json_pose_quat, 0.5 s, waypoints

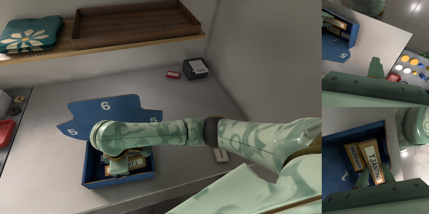R 354 -11 70, 0 0 -100, -95 31 0, 36. L 452 284 255, 4 -15 -99, 13 98 -15, 0. Base. Camera 135 -35 622, 55 -29 -78, -47 -88 0
{"right": {"position": [0.354, -0.011, 0.070], "rotation": [0.000, -0.588, 0.809, 0.001], "gripper": 0.036}, "left": {"position": [0.452, 0.284, 0.255], "rotation": [0.023, 0.062, 0.995, -0.075], "gripper": 0.000}, "base": [0.000, 0.000, 0.000]}

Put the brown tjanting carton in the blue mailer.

{"right": {"position": [0.355, -0.011, 0.023], "rotation": [0.003, -0.588, 0.809, 0.001], "gripper": 0.032}}
